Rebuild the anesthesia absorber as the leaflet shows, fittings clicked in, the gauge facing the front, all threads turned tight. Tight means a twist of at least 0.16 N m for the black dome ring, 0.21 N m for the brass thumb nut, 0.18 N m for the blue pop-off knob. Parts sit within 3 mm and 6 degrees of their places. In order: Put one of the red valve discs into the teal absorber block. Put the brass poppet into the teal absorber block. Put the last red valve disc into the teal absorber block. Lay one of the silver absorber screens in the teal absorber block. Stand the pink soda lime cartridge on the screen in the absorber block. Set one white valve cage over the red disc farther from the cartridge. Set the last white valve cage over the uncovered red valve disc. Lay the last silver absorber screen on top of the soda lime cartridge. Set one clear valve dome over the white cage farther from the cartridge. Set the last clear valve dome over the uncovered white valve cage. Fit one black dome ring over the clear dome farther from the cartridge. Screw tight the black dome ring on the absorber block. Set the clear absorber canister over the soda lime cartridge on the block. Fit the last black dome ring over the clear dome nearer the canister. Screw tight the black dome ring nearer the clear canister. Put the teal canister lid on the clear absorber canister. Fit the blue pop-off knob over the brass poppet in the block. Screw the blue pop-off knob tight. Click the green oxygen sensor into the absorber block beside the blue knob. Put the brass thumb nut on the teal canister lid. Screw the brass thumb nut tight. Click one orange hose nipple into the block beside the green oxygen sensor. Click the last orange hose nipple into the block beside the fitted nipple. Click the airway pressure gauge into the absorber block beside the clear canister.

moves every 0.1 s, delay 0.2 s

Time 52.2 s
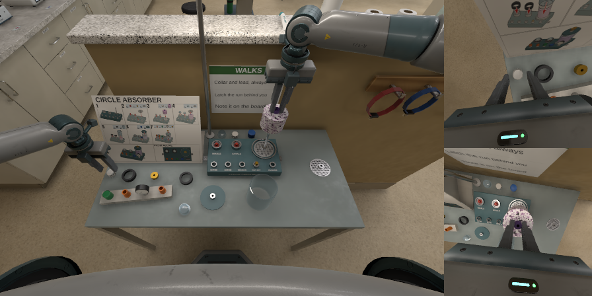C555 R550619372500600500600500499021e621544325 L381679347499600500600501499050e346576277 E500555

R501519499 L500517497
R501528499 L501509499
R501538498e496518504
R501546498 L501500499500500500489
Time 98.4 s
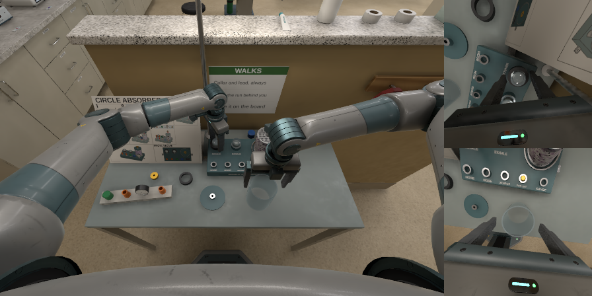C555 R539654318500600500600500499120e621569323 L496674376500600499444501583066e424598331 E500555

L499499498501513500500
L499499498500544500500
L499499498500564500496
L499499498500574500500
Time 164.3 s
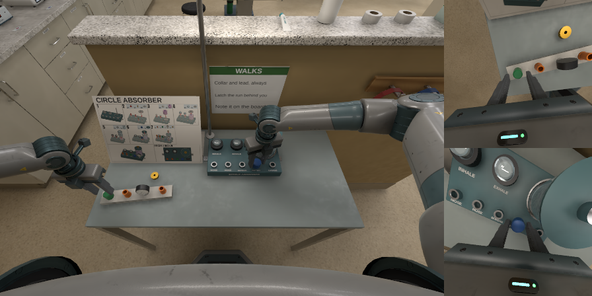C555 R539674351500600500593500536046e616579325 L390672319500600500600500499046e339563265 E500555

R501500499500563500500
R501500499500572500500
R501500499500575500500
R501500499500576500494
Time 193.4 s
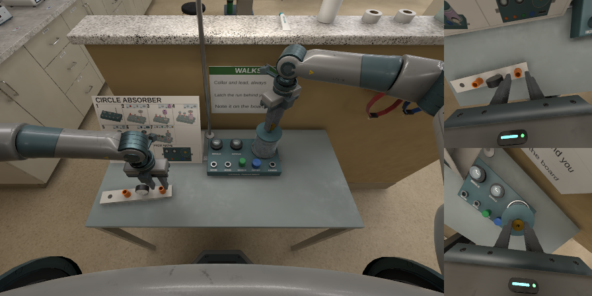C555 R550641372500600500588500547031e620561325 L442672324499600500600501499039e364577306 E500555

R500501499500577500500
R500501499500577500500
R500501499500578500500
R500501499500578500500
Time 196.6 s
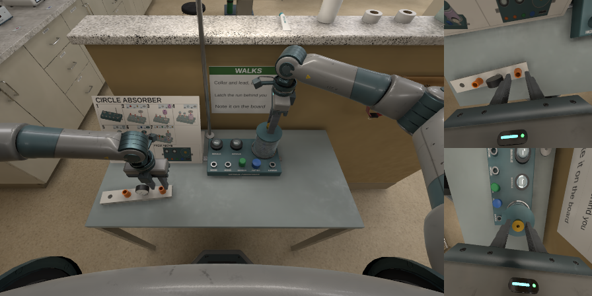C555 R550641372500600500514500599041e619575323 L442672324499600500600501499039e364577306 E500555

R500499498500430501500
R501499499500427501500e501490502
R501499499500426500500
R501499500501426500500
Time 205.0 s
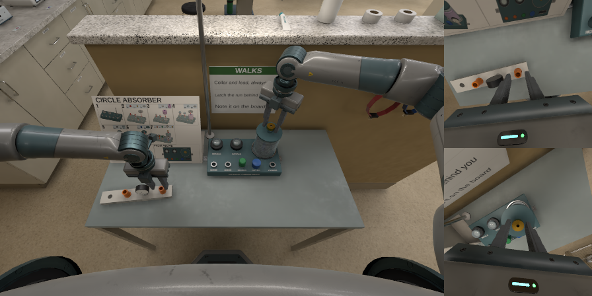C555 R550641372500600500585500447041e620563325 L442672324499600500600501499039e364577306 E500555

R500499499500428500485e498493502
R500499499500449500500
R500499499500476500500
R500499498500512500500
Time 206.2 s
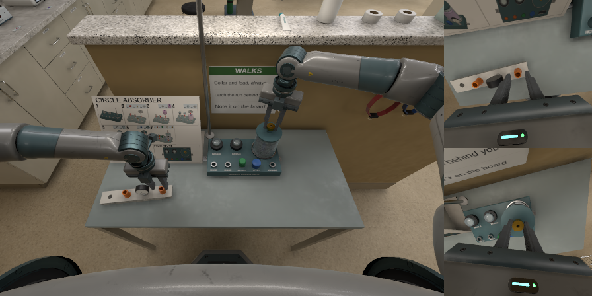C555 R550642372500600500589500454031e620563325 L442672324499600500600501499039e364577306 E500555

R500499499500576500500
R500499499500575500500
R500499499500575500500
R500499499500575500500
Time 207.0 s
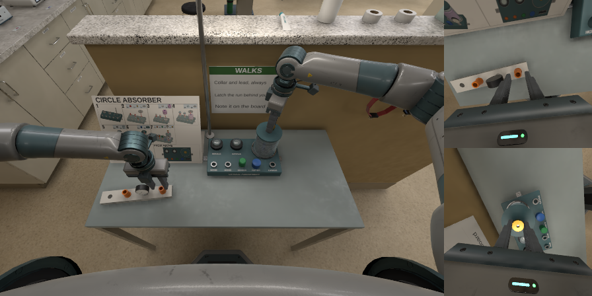C555 R550641372500600500444500417031e620566324 L442672324499600500600501499039e364577306 E500555

R500499499500575501500
R500499499500575500500
R500499498500575500500
R500499498500576500500
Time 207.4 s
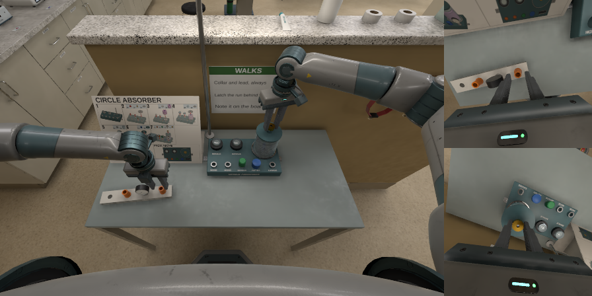C555 R550642372500600500401500486031e620569324 L442672324499600500600501499039e364577306 E500555

R499499499500576500500
R499499499500576500500
R499499499500576500500e497508500
R499499499500575500500
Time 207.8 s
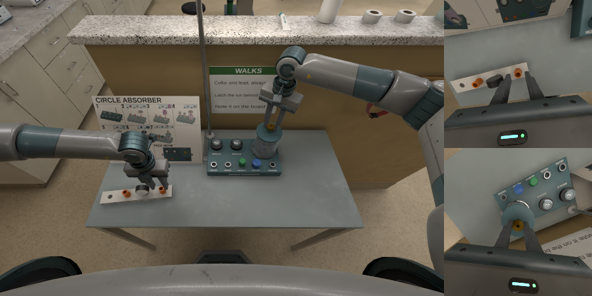C555 R550642372500600500424500565031e620572323 L442672324499600500600501499039e364577306 E500555

R500499499500571500500
R500499499500552500500
R500499499500530500500
hold
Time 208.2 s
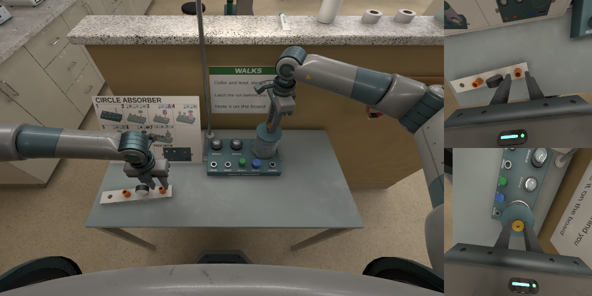C555 R550642372500600500496500600031e619574323 L442672324499600500600501499039e364577306 E500555

hold
hold
hold
R499499499500499500510
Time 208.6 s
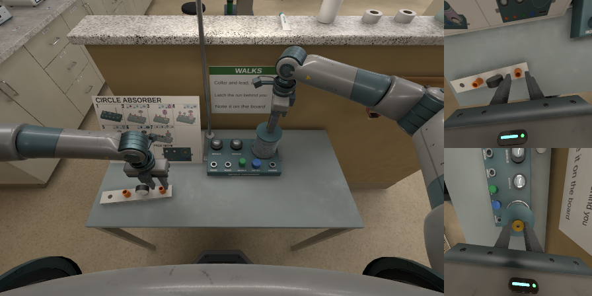C555 R550642372500600500522500598031e619575323 L442672324499600500600501499039e364577306 E500555

R499499499500495500500
R500499498500476500500
R501499498500454500500
R501499498500436500500
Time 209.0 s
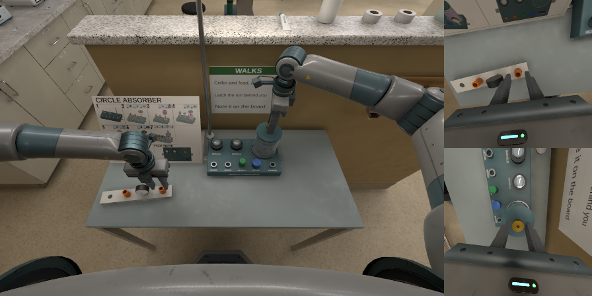C555 R550642372500600500521500598041e619575323 L442672324499600500600501499039e364577306 E500555

R501499499500428500500e500489503
R500499499500426500500
R500499499500425500500
R500499499500425500500
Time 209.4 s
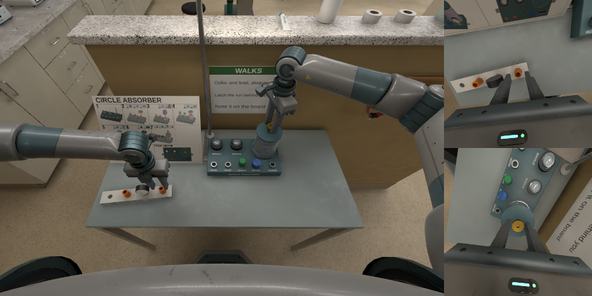C555 R550642372500600500463500593041e619573323 L442672324499600500600501499039e364577306 E500555

R501499499500425500500
R501499499500425500500
R501499499500424500500
R500500499500424501500e501491501
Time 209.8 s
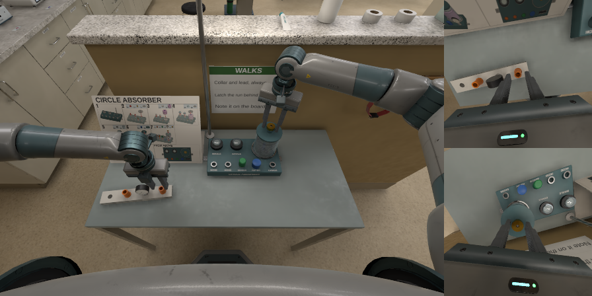C555 R550641372501600500406501535041e620570324 L442672324499600500600501499039e364577306 E500555

R500499499500424501500
R500499499500425500500
R500499499500425500500
R500499498500425500500
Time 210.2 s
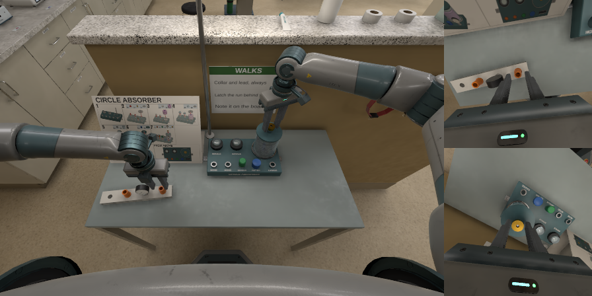C555 R550642372500600500412500453041e620568324 L442672324499600500600501499039e364577306 E500555

R500499499500425500500
R500499499500425500500
R501499499500424500500
R500499499500424500500
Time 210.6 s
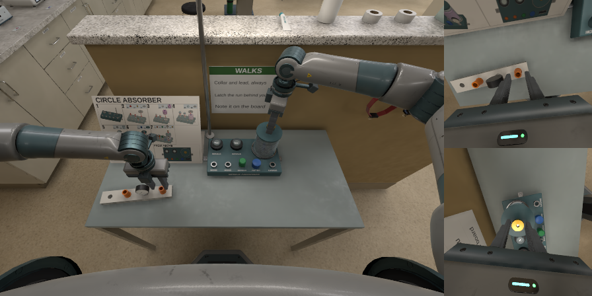C555 R550642372500600500475500403041e620566325 L442672324499600500600501499039e364577306 E500555

R500499499500424500500e499491502
R500499499500425500500
R501499499500425500500
R500499499500425500500
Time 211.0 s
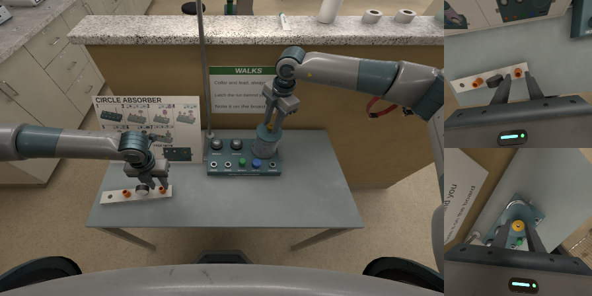C555 R550642372500600500556500417041e620564325 L442672324499600500600501499039e364577306 E500555

R501499498500424500500
R501499498500424500500
R501499499500428500485
R500499499500449500500
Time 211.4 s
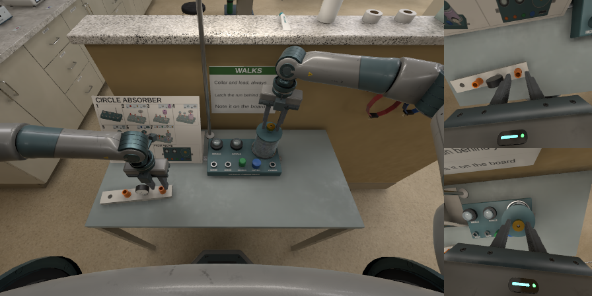C555 R550642372500600500599500486041e620562325 L442672324499600500600501499039e364577306 E500555

R499499499500475500500
R499499499500512500500
R499499499500543500494
R499499499500563500500e498502501
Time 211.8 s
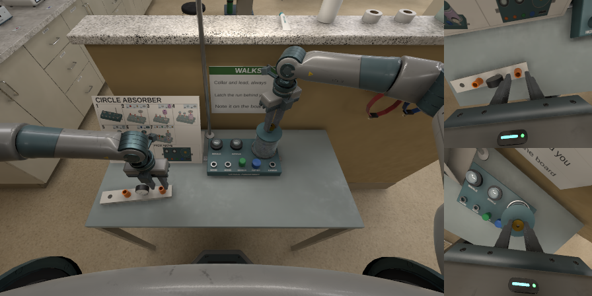C555 R550642372500600500588500547031e620561325 L442672324499600500600501499039e364577306 E500555

R499499499500572500500
R500499499500575500500
R500499499500576500500
R500499499500576500500
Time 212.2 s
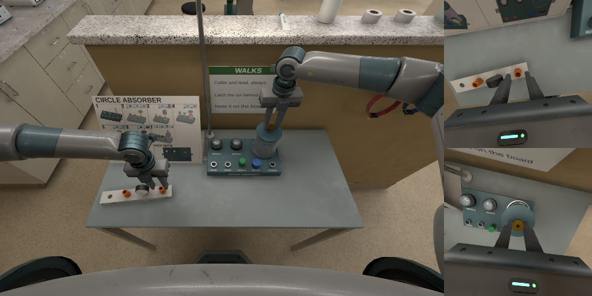C555 R550642372500600500600500494031e620562325 L442672324499600500600501499039e364577306 E500555

R500499499500575500500
R500499499500575500500
R500499499500575500500e499504500
R500499499500576500500
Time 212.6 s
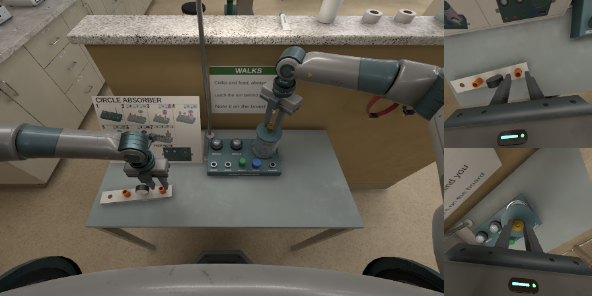C555 R550642372500600500562500421031e620564325 L442672324499600500600501499039e364577306 E500555

R500499499500576500500
R500499499500576500500
R500499499500576500500
R500499498500575500500
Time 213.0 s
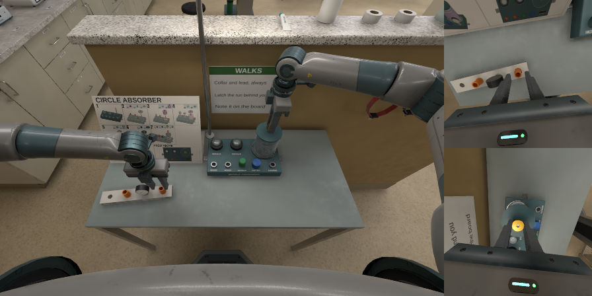C555 R550642372500600500483500402031e620565325 L442672324499600500600501499039e364577306 E500555

R500499498500575500500
R500499498500575500500
R500499498500576500500e498506500
R500499498500576500500
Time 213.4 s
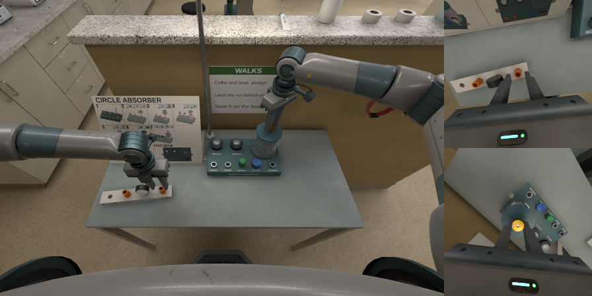C555 R550642372500600500415500447031e620568324 L442672324499600500600501499039e364577306 E500555

R500499498500576500500
R500499498500575500500
R499499498500575500500
R499499498500575500500
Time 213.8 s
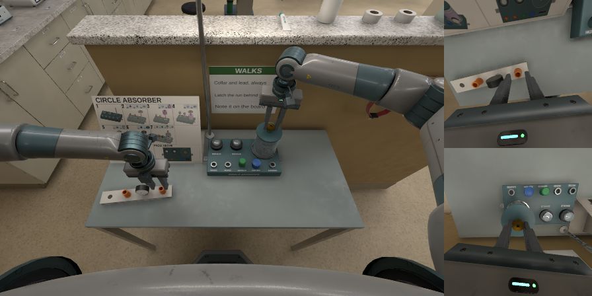C555 R550642372500600500404500528031e620570324 L442672324499600500600501499039e364577306 E500555

R499499498500576500500e497508500
R499499498500576500500
R499499498500572500500
R499499498500552500500
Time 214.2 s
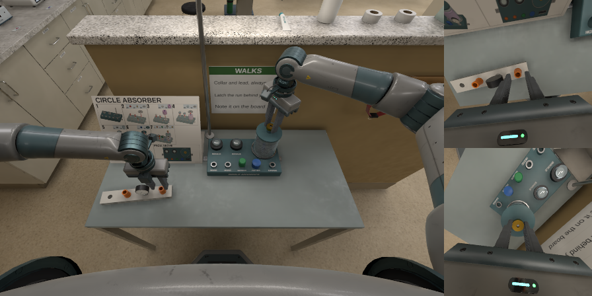C555 R550642372500600500457500590031e619573323 L442672324499600500600501499039e364577306 E500555

R499499498500530500500
hold
hold
hold
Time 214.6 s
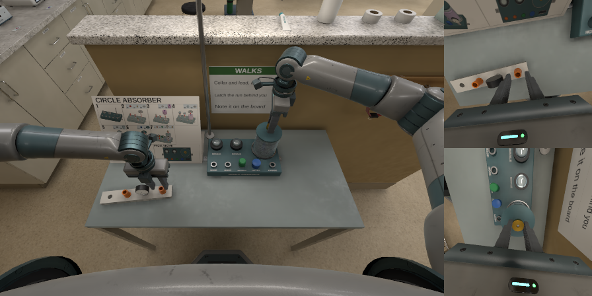C555 R550642372500600500519500598031e619575323 L442672324499600500600501499039e364577306 E500555

hold
R499499499500498500511 L500508499
R499499499500494500500 L500517499500500500492
R499499499500474500500 L499524499
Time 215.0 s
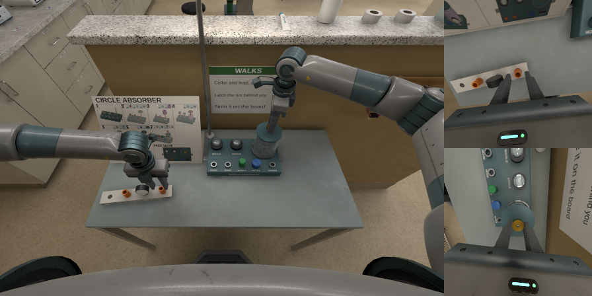C555 R550642372500600500523500597031e619575323 L442672324499600500600501499039e364577306 E500555

R500499499500452500500 L499525499e506511502
R500499499500435500500 L500519499
R501499499500427500500 L500512499
R501499498500425500500e501489502
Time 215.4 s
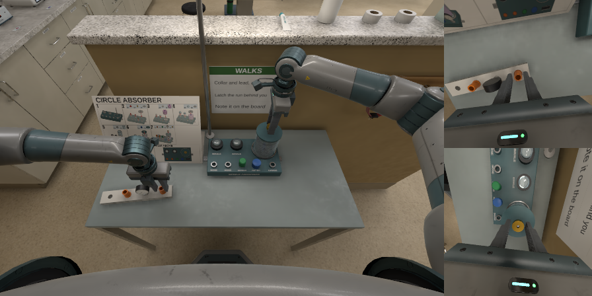C555 R550642372500600500501500600042e619575323 L442679324499600500600501499031e365581306 E500555

R501499499500424500500 L500501499500500500481
R500499499500423500500
R500499499500423500500
R500499499500423500500
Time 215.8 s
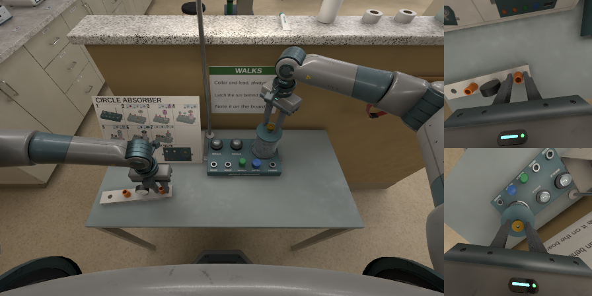C555 R550642372500600500428500569042e620571324 L442682324499600500600501499021e366582306 E500555

R500499499500423501500
R501499499500423500500
R501499499500423500500
R501499499500423500500e498491503
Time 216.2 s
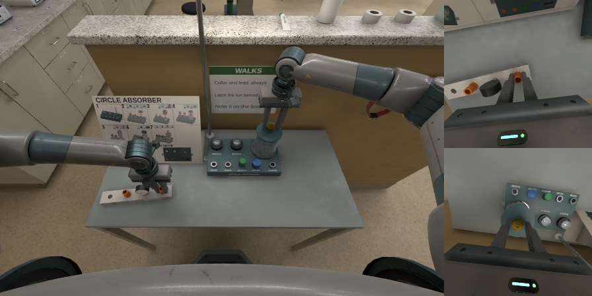C555 R550642372500600500400500490042e620569324 L442682324499600500600501499021e366582306 E500555

R500499499500423500500 L500500499
R500499499500423500500
R500499498500423500500
R500499499500423500500
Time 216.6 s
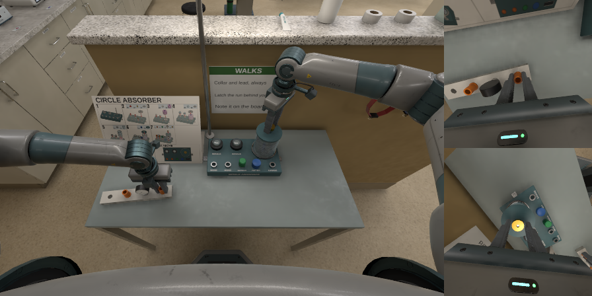C555 R550642372500600500442500418042e620567325 L442682324499600500600501499021e366582306 E500555

R500499499500423500500
R500499499500423500500
R500499499500423500500e500493501
R500499499500423500500
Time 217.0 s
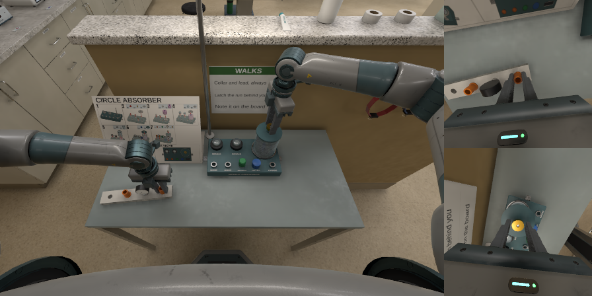C555 R550642372500600500524500403042e620565325 L442682324499600500600501499021e366582306 E500555

R500499499500423500500
R500499499500424500500
R500499499500424500500
R501499498500423500500
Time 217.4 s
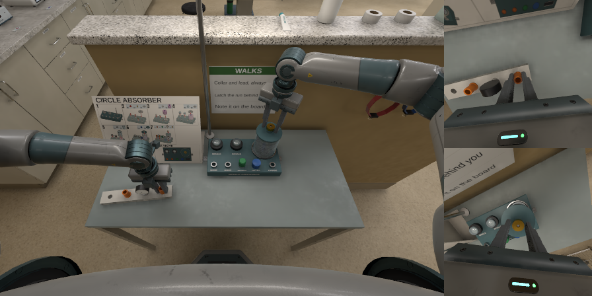C555 R550642372500600500589500455042e620563325 L442682324499600500600501499021e366582306 E500555

R500499499500427500484
R500499499500447500500
R500499499500475500500
R499499499500512500500e497499502
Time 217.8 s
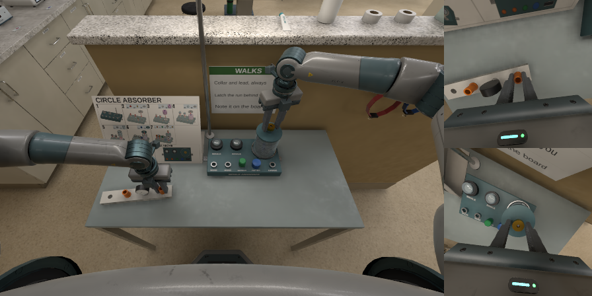C555 R550642372500600500593500536040e620562325 L442682324499600500600501499021e366582306 E500555

R499499499500543500500
R499499499500564500493
R499499499500573500504
R500499499500576500500
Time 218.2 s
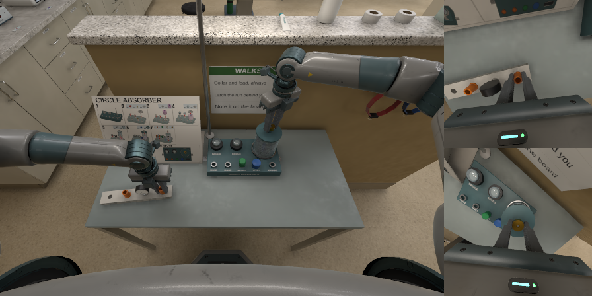C555 R550642372500600500591500541031e620561325 L442682324499600500600501499021e366582306 E500555

R500499499500577500500e498504501
R500499499500578500500
R500499499500577500500
R500499499500577500500
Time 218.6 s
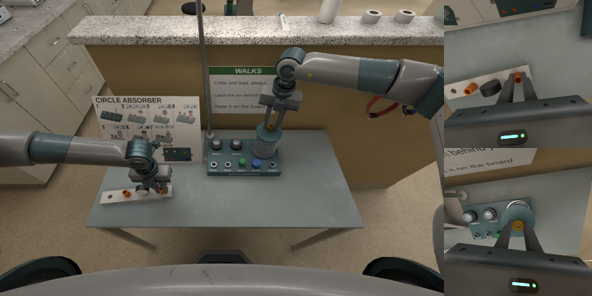C555 R550642372500600500592500462031e620563325 L442682324499600500600501499021e366582306 E500555

R500499499500577500500
R500499499500577500500
R500499499500577500500
R500499499500577500500e497505501
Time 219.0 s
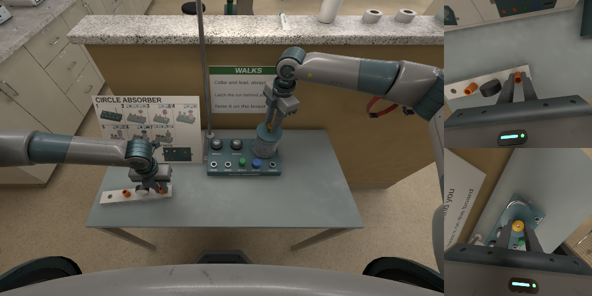C555 R550642372500600500532500405031e620564325 L442682324499600500600501499021e366582306 E500555

R500499499500577500500
R500499498500577500500
R500499498500577500500
R500499498500577500500
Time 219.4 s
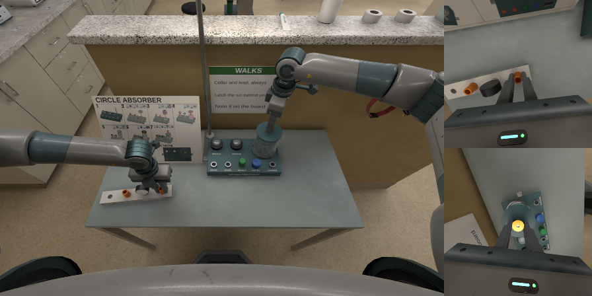C555 R550642372500600500449500414031e620566324 L442682324500600500600500499021e366582306 E500555

R500499498500576501500
R500499498500576501500e498507500
R500499498500577501500
R500499498500575501500
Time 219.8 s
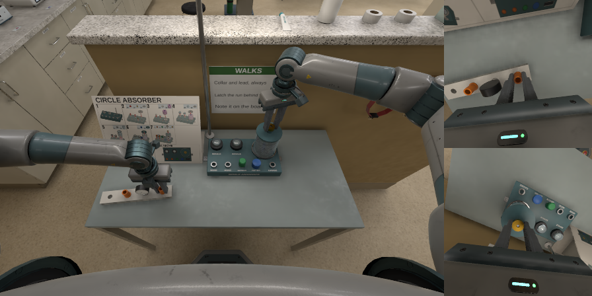C555 R550642372501600500402501482031e620569324 L442682324499600500600501499021e366582306 E500555

R499499498500566501500
R499499499500555500500
R500499499500547500500
R500499500500542500500
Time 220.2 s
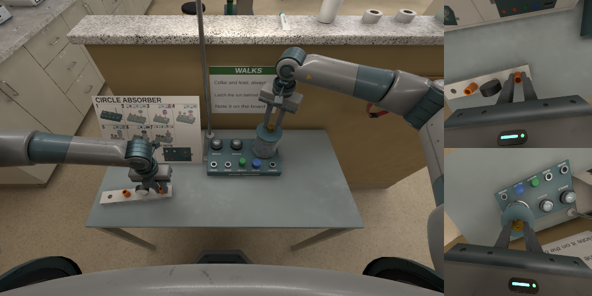C555 R550642372500600500419500559031e620571323 L442682324500600500600500499021e366582306 E500555

R500499499500530500500
R500499499500518500500
hold
hold
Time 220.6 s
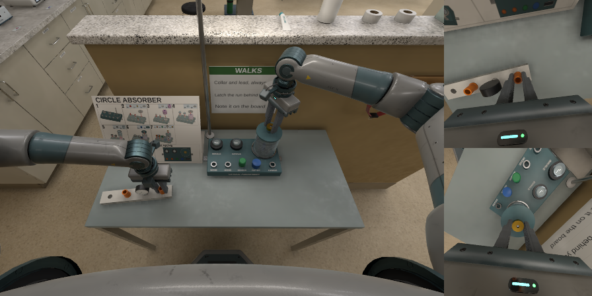C555 R550642372500600500455500589032e620573323 L442682324500600500600500499021e366582306 E500555

hold
R501499499500500500500
R501499499500506500500
R501499499500516500500
R500499499500520500500
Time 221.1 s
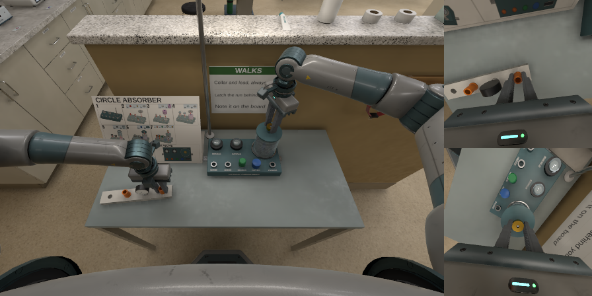C555 R550642372500600500461500592031e620573323 L442682324500600500600500499021e366582306 E500555

R500499499500516500500
hold
R500499499500505500500
hold
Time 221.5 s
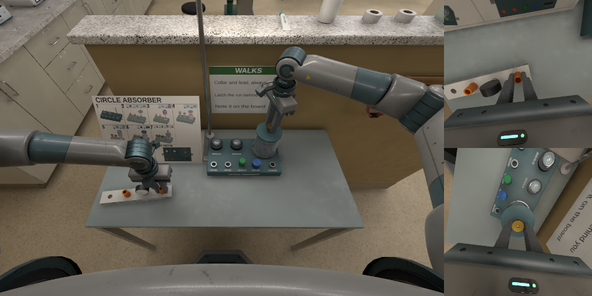C555 R550642372500600500475500597031e619574323 L442682324499600500600501499021e366582306 E500555

hold
hold
R500499499500502500510 L501489500
L503478502
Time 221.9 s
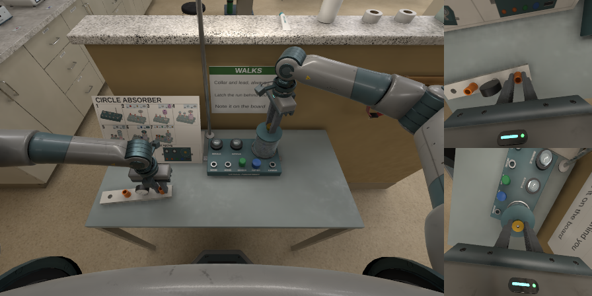C555 R550642372500600500478500598031e619574323 L442682324500600500600500499021e366582306 E500555

R500499499500502500500 L509465510
R501498498 L516458516
R501489498500499500500 L528457521
R503479497500494500500e502486502 L539461522
